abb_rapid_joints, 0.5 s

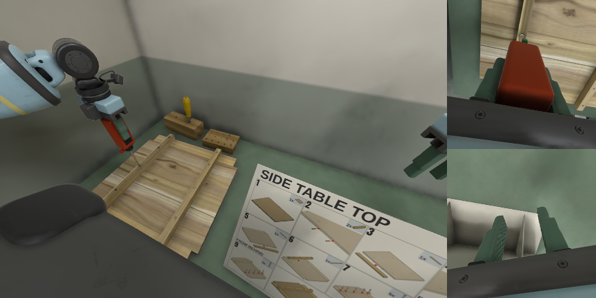R joints 134 43 -95 91 -77 96 -152, 539 -251 265, 1 0 -100, 34 -94 0, 40. L joints 132 86 -96 109 95 -100 23, 401 490 209, 0 0 -100, 1 -100 0, 42. Torso joints 409. Base. Head 25 45. Camera 184 33 528, 64 30 -71, 42 -91 0
T_ROB_R: MoveAbsJ [134.2,43.3,-95.1,91.4,-77.3,96.3,-151.6], vmax, fine, tool0;
T_ROB_R: g_MoveTo 40.2;
T_ROB_L: MoveAbsJ [132.4,86.2,-95.6,108.9,94.7,-99.7,23.5], vmax, fine, tool0;
T_ROB_L: g_MoveTo 41.8;
Set_torso [409.3];
Set_base [0.0,0.0,0.0];
Set_head [25.1,44.9];

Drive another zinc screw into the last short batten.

T_ROB_R: MoveAbsJ [134.3,43.0,-95.1,91.1,-77.2,96.4,-151.6], vmax, fine, tool0;
T_ROB_L: MoveAbsJ [131.6,86.6,-96.3,109.1,93.9,-98.1,22.8], vmax, fine, tool0;
T_ROB_L: g_MoveTo 31.8;
Set_base [0.0,0.1,0.0];
Set_head [25.0,45.0];
